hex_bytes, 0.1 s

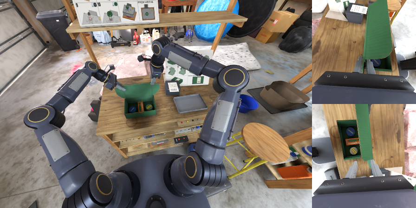R -24 423 526, -22 97 15, -13 -18 98, 40. L -225 506 538, 64 76 11, 18 0 -98, 11. Base. Head -12 52. Camera 1561, 0 79 62, 100 0 0

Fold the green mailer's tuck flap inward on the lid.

71D86D83188085D830A2E800800800800800800AB3800800800800800
